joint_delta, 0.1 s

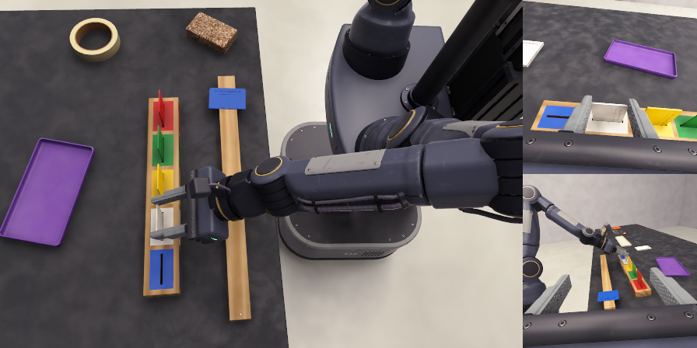R joints 29 19 14 97 59 88 63, 441 -151 226, 4 100 -7, 100 -4 -3, 110. L joints 53 13 42 122 28 -15 124, 531 328 83, 85 5 -53, 6 -100 0, 49. Torso joints 380. Camera 410 533 764, -7 -38 -92, -100 2 6

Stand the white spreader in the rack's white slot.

L500500500500500500500512
